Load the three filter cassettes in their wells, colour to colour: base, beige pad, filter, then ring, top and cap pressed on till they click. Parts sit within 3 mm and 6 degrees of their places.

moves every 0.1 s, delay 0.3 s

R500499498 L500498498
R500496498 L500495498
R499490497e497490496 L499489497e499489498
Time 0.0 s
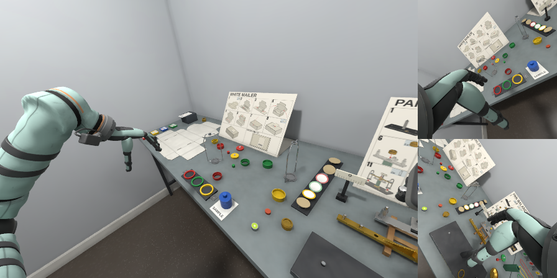C528 R547546269499600499558501582080t513490603i518589604m503590605e598504210 L445552334500600500444500417080t513510603i518411604m503410605e379552286 E536513

R499483497501500500500e495481492 L499483497501500500500e497480494
R499476496e494476491 L499477496e496473494
R499473496e494475492 L499473496501500500500e498470496
R500475498e494475493 L500474498e498470496
R501478499500500499500e495476494 L501477499e498471496
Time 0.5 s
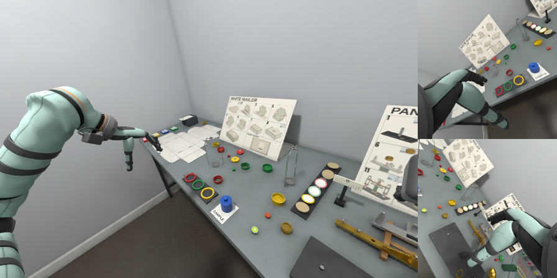C527 R549546271499600500558501581080t513490603i518589604m503590605e598505210 L447552336500600500443500418080t513510603i518411604m503410605e381552287 E536513

R501480500e495477494 L501478499e498472496
R501481500e496479494 L500480499e497474496
R501481499e497480495 L500480499e498475496
R501480498e497479494 L501479499e498474496
R500480498e496479495 L501479498e498474496
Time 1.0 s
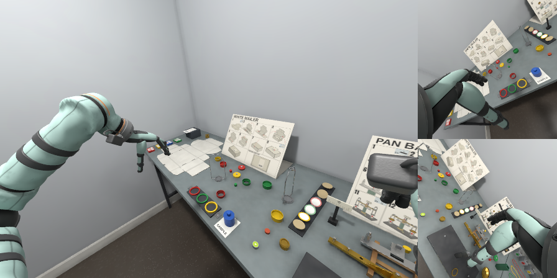C524 R554549278500600500559500581080t513490603i518589604m503590605e600507213 L453555344500600501443501418080t513510603i518411604m503410605e385552294 E536513

R500480499e496480496 L501480498e498475497
R501480500e496480496 L501480499e499475497
R501482499e497481496 L501481500e499476497
R501482499500500501500e497481496 L500481500500500500500e499476497
R501481500e497480496 L501481499e499475497
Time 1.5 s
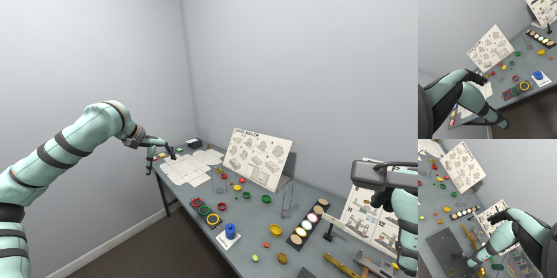C521 R559552285500600500559500581080t513490603i518589604m503590605e602509216 L458558351500600501442501419080t513510603i518411604m503410605e389552300 E536513

R501484499e497481498 L501484499e499476497
R501491499e498486499 L501490499500500500500e499483498
R501497499 Le500493500
R501500500
L501498500500500500500
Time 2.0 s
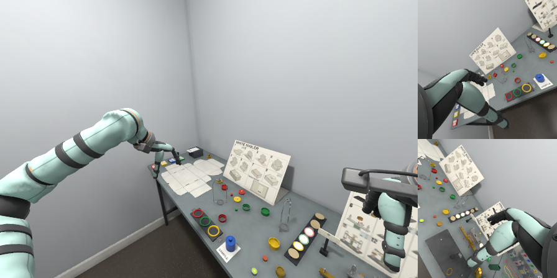C519 R564556291499600499560501580080t513490603i518589604m503590605e604510219 L463562358500600500442500419080t513510603i518411604m503410605e393551304 E536513

hold
R500497497500500500500
L499497497
Le502506504
Le503511507
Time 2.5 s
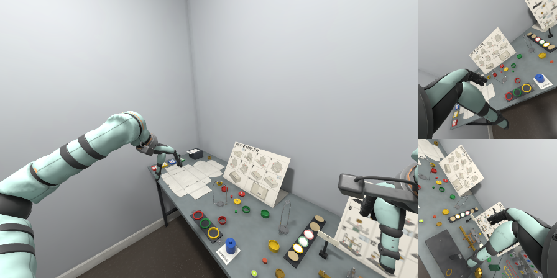C518 R565558291499600499559501580080t513490603i518589604m503590605e604510219 L464564358500600500442500419080t513510603i518411604m503410605e393550304 E536513

Le503511507
L501499498t500498501i500502501m500502500e504510507
L507504498500501500500t500493501i500507501m500508500e504509507
L515510498500503500500t500489501i500511501m500512500e505504507
L524517498500504500500t500487500i500512500m500512500e506495506
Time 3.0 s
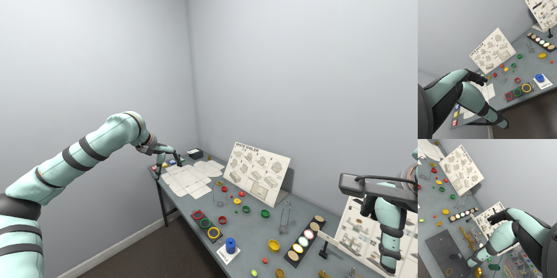C518 R565558291499600499559501580080t513490603i518589604m503590605e604510219 L464564358500600500442500419080t513510603i518411604m503410605e394554306 E536513

L530523497500505500500t500493500i500505500m500503500e507490506
L533525497500506500500t500486501i500508501m500505500e508482505
L533524498501506499500t500497500i500502500m500502500e511475505
L532526499501505499500t500498500i500503500m500505500e514495514
L534528499500506499500t501486498i500507499m500505499e520527527
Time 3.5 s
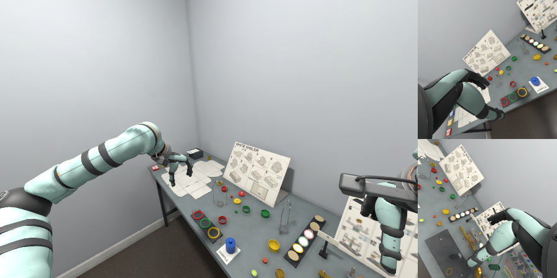C518 R565558291499600499559501580080t513490603i518589604m503590605e604510219 L475573358499600499436499423061t513497604i518424605m503422605e397554310 E536513

L539531499500507499500t502465491i499521497m500512498
L541532499500507499500t500503500i500499500m500501500
L541531498501507499500t499514501
L540531497501507499500
L539531496501507499500
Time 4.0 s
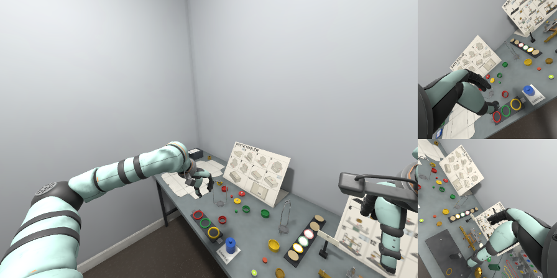C519 R564557291499600499559501580080t513490603i518589604m503590605e604510219 L494590358499600500428499431024t514472602i517439605m504432604e406558320 E536513

L539531497501507500500
L539531499500507500500
L538532499500507499500
L538533499501506499500
L538532499501506499500
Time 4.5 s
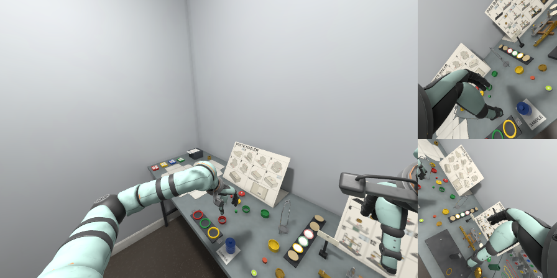C518 R564557291499600499559501580080t513490603i518589604m503590605e604510219 L516608358499600500419499441052t512493605i518428606m504428605e424578330 E536513

L538532499500507499500
L538532499500507500500
L538532499501506500500
L537533499501506499500
L535532499500506499500
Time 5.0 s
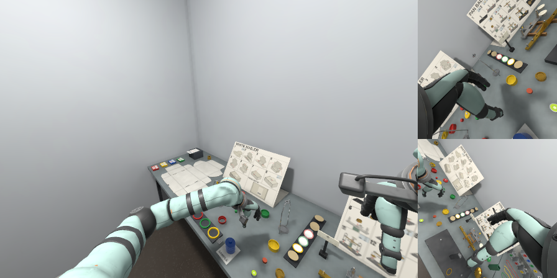C519 R564557291499600499559501580080t513490603i518589604m503590605e603509219 L538627357500600499412499453052t512493605i518428606m504428605e444593331 E536513

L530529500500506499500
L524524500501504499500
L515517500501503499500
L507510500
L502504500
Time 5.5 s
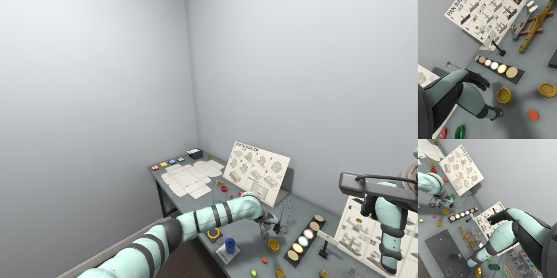C519 R564557291499600499559501580080t513490603i518589604m503590605e603509219 L557644357499600500407499464052t512493605i518428606m504428605e464600327 E536513

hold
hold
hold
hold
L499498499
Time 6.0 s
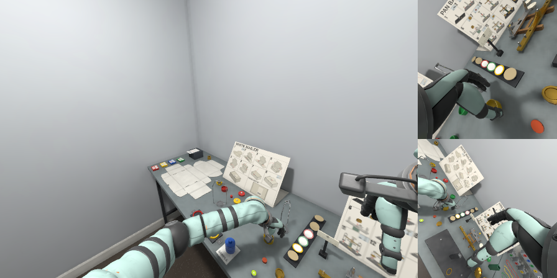C519 R564557291499600499559501580080t513490603i518589604m503590605e603509219 L560648357500600501406500465052t512493605i518428606m504428605e469602326 E536513

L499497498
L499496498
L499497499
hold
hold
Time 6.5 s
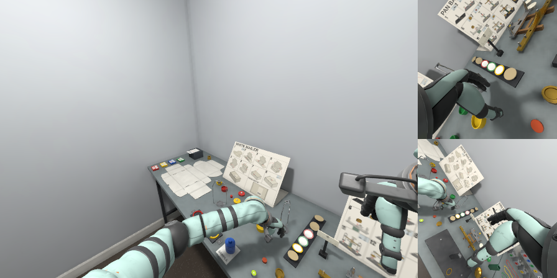C519 R564557291499600499559501580080t513490603i518589604m503590605e603509219 L560648357500600501406500465052t512493605i518428606m504428605e469602326 E536513

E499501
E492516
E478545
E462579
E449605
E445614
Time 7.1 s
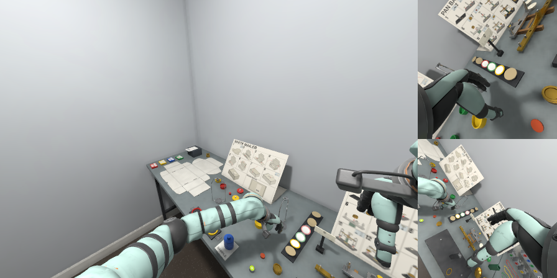C521 R563557292499600499558501581080t513490603i518589604m503590605e603509221 L558647358500600500407500464052t512493605i518428606m504428605e467601325 E535515

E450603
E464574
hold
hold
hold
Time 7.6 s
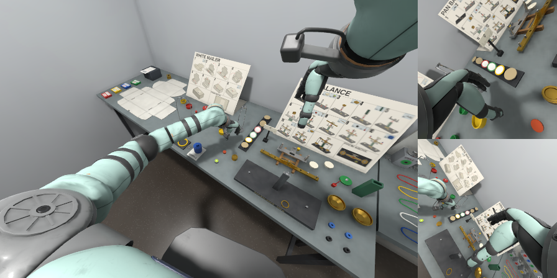C552 R545545309499600499536501593080t513490603i518589604m503590605e602497251 L523635372500600501419500441052t512493605i518428606m504428605e444589317 E520546

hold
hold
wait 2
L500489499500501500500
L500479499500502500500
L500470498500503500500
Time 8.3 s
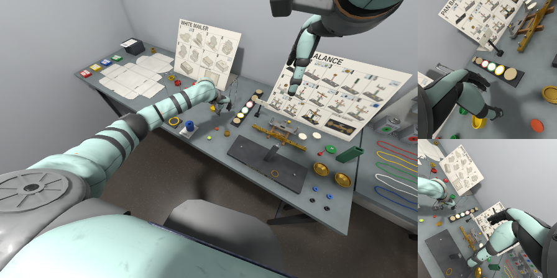C558 R541543313500600499531501595080t513490603i518589604m503590605e601495257 L516633374500600501422500437052t512493605i518428606m504428605e440587316 E517552

L500462498500503500500
L500456498500504500500
L500453498500505500500
L501452497500504500500
L502453496499504500500
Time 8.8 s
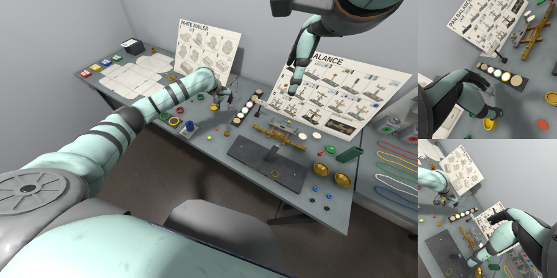C558 R541543313500600499531501595080t513490603i518589604m503590605e601495257 L517619374500600501419500441052t512493605i518428606m504428605e438582318 E517552

L503458494499504500500
L504466491500504500500
L505484489
L506500489500502500500
L504503492
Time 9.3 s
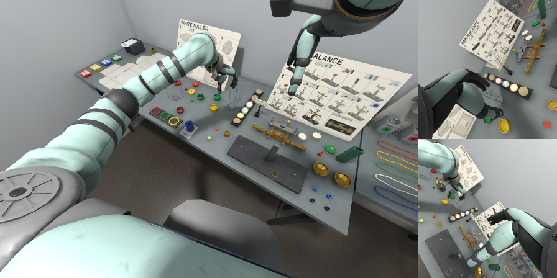C558 R541543313500600499531501595080t513490603i518589604m503590605e601495256 L518595372500600500415500448052t512493605i518428606m504428605e437570323 E517552

hold
hold
hold
B501502500
B504507500
B509514500
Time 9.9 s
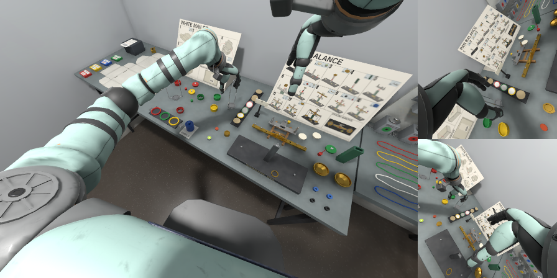C558 R541543313500600499531501595080t513490603i518589604m503590605e601495256 L520594369500600500413500450052t512493605i518428606m504428605e437569323 E517552

R497499502 B514521500
B518528500
B522535500
B526541499
B529545499
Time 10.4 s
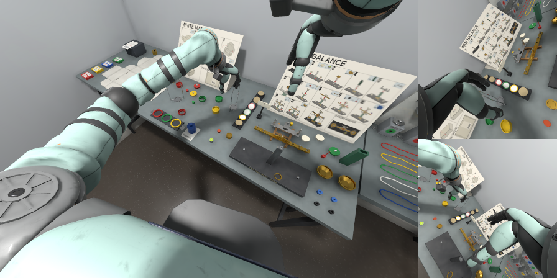C557 R541543313499600499531501595080t513490603i518589604m503590605e600495258 L519594370500600501413500450052t512493605i518428606m504428605e436570325 E517552

B532550500
B534554500
B535556500
B536557500
B537558499
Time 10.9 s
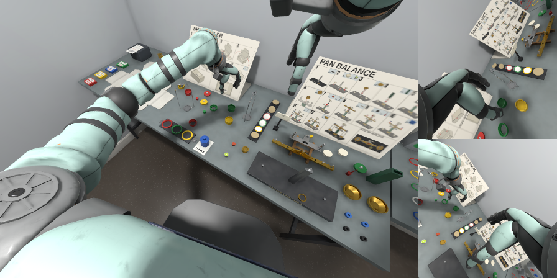C557 R541543313499600499531501595080t513490603i518589604m503590605e601495257 L519594369500600500413500450052t512493605i518428606m504428605e437570324 E517552

B537557499
B536556500
B534554500
B532551499
B530547499
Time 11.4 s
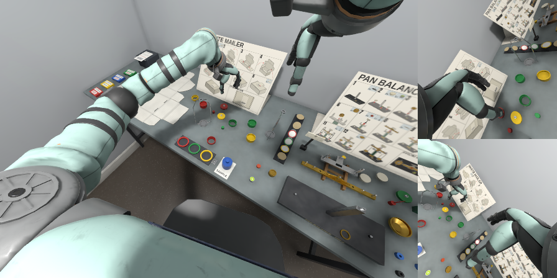C558 R541543313500600499531501595080t513490603i518589604m503590605e601495256 L520594369500600500413500450052t512493605i518428606m504428605e437569323 E517552

B527542500
B523536500
B519530500
B515523500
B510516500
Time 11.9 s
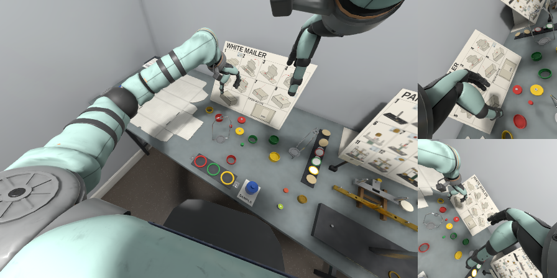C558 R541543312500600499531501595080t513490603i518589604m503590605e602495256 L520594368501600500413501450052t512493605i518428606m504428605e438569323 E517552

B505509500
hold
hold
hold
hold
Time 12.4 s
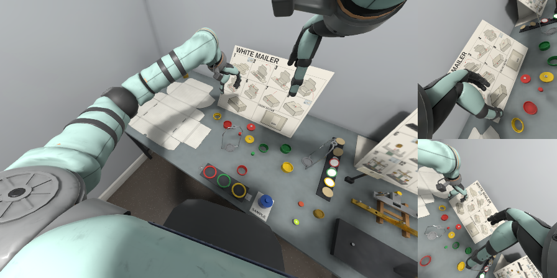C558 R541543312500600499531501595080t513490603i518589604m503590605e602495255 L520594368500600500413500450052t512493605i518428606m504428605e438569322 E517552

hold
hold
hold
hold
hold
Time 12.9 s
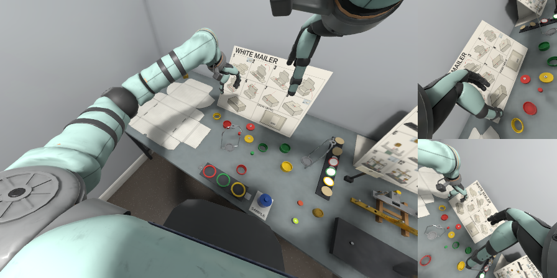C558 R541543313499600499531501595080t513490603i518589604m503590605e601495257 L519594369500600500413500450052t512493605i518428606m504428605e437569323 E517552

hold
L500509497500501500500
L501521495500502500500
L502532494500503500500
L502541492500504500500
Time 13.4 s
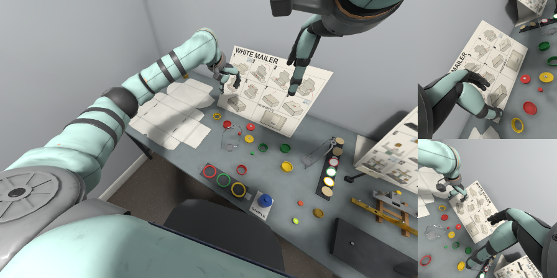C558 R541543313500600499531501595080t513490603i518589604m503590605e601495257 L519594369500600500413500450052t512493605i518428606m504428605e437569323 E517552

L503547491500505500500
L503550491500506500500
L502546491500505500500
L502540492500504500500
L501531494500503500500
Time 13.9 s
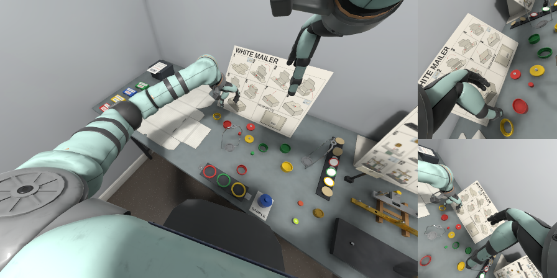C558 R541543313500600499531501595080t513490603i518589604m503590605e601495256 L521614366500600500410500456052t512493605i518428606m504428605e437580319 E517552

L501520496501502500500
L500509497501501500500
hold
hold
hold
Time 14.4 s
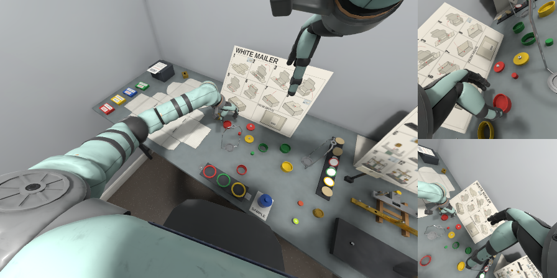C558 R541543313500600499531501595080t513490603i518589604m503590605e601495256 L522634363500600500407500463052t512493605i518428606m504428605e439590314 E517552

L499509503
L499518505
L499518503
L499513501
L500508499
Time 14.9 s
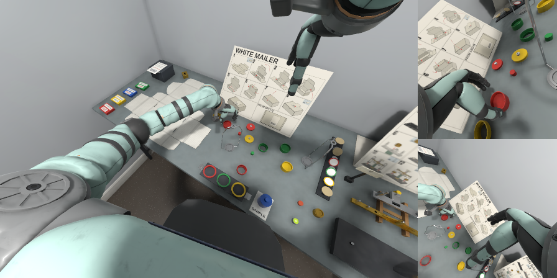C558 R541543313500600499531501595080t513490603i518589604m503590605e601495257 L521638364500600500407500463052t512493605i518428606m504428605e440591314 E517552

L500505498
hold
hold
Lt500496500i500502500m500503500
Lt500494500i500504500m500505500
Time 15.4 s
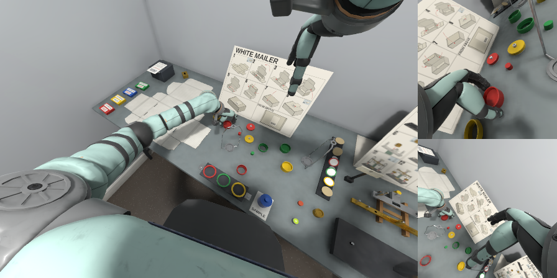C558 R541543313500600499531501595080t513490603i518589604m503590605e601495257 L521645364500600500407500463052t512493605i518428606m504428605e442593312 E517552

hold
Lt500495500i500504500m500505500
Lt500496500i500505500m500505500
Lt500496500i500505500m500505500
Lt501500500i500505500m499500500
Li500501500m500501500
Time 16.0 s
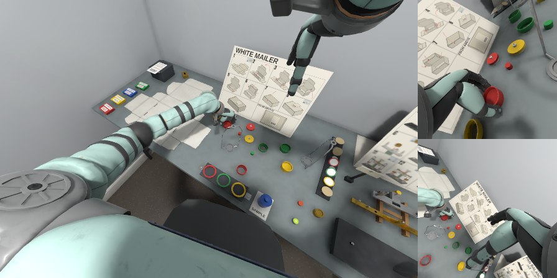C558 R541543313500600499531501595080t513490603i518589604m503590605e601495257 L521645364500600500407500463041t513487605i518432606m504434605e442593312 E517552

Lt500495499i500503499m500502499
Lt500489498i500506499m500504499
Lt500492499i500504499m500502499
Lt500491499i500505500m500503500
Li500506499
Lt500490499i500507499m500504500
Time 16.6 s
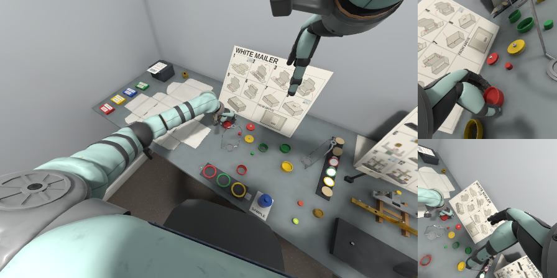C558 R541543313500600499531501595080t513490603i518589604m503590605e601495257 L521645364500600500407500463037t513486604i518436605m503436605e442593312 E517552

hold
L500497499
L499489499500501500500
L498479497499502500500
L492471491499504500500
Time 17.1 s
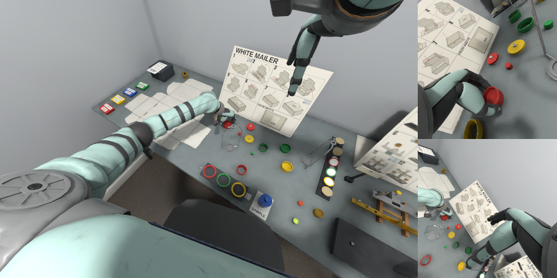C558 R541543313500600499531501595080t513490603i518589604m503590605e601495257 L521645364500600500407500463037t513486604i518436605m503436605e442593312 E517552

L484467485498506500500
L474473476498508499500t501489498i499507499m501505499
L466481469498508499500t501487498i499508499
L463489465497508500500t501486497i499509498m501506498
L464495463497509500500
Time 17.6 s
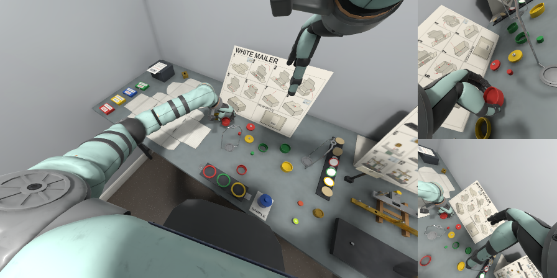C558 R541543313499600499531501595080t513490603i518589604m503590605e601495256 L518633361500600499405500468037t513486605i518436605m503436606e435589314 E517552

L469499459497509500500
L476499455496508500500i500508499m500505499
L486499451496508500500e478502484
L495500449497509500500e486505486
L502500448497509500500e492506489
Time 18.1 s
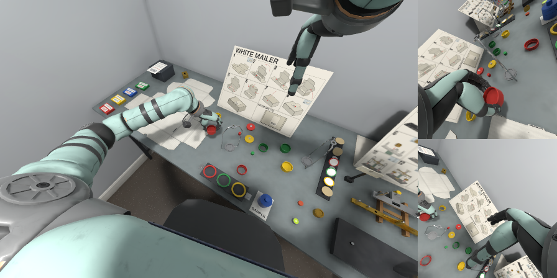C558 R541543313500600499531501595080t513490603i518589604m503590605e601495257 L500628342501600496401500483036t513486604i517437605m504437605e413588306 E517552

L506501449497508500500
L507504453497508500500
L506506460497507500500
L504508472498505500500
L503510483499503500500
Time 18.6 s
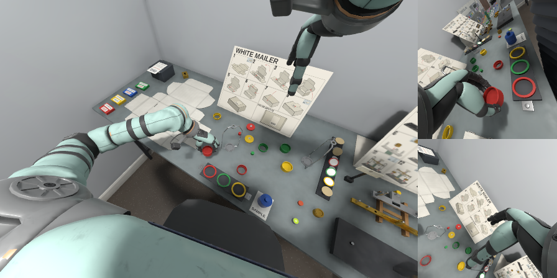C558 R541543313500600499531501595080t513490603i518589604m503590605e601495257 L497629315500600491400500499036t513485604i518437605m504437605e405590299 E517552

L501506491499502500500
L500501497
hold
hold
hold
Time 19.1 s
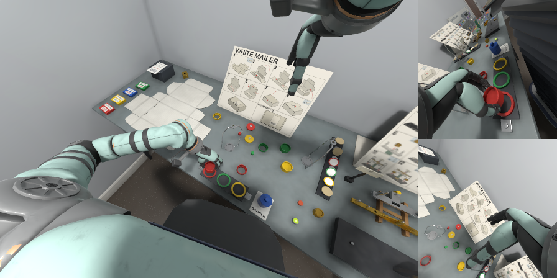C558 R541543313500600499531501595080t513490603i518589604m503590605e601495257 L499633302499599488400500507036t513485604i518437605m504437605e405594296 E517552

hold
L501499499
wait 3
L500507498
L500515497
L499514498
L499510499
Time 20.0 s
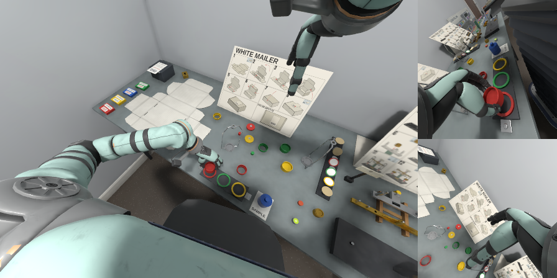C558 R541543313500600499531501595080t513490603i518589604m503590605e601495257 L499634302499599488400500507036t513485604i518437605m504437605e405594296 E517552

L500506499
L501502499
L501500501501500500500
L500500502502500499500
L500501500505500499500
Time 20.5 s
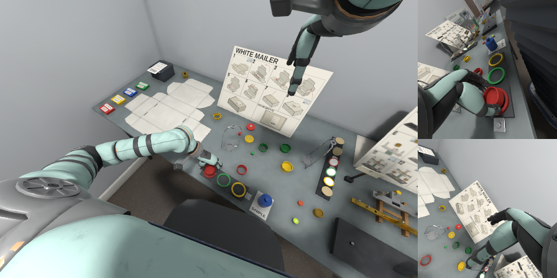C558 R541543313500600499531501595080t513490603i518589604m503590605e601495257 L499641302499599488400500507036t513485604i518437605m504437605e406597293 E517552

L500502498507500500500
L500502497507500500500
L500502497506500499500
L501501498504500499500
hold
